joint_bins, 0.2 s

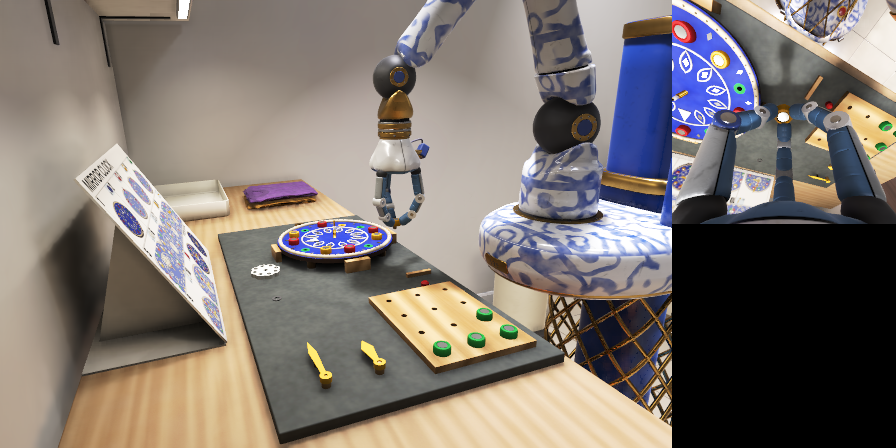R joints 11 10 -1 131 1 39 -100, 381 -68 938, 0 1 -100, 6 100 1, 15, tips 0 -17 146, 13 8 146, -12 7 146. Torso joints 532. Base. Camera 741 656 1176, -30 -91 -29, -94 33 -4

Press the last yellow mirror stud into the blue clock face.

148 138 120 114 131 132 99 1 128 128 128 128 128 128 128 128 128 128 128 128 128
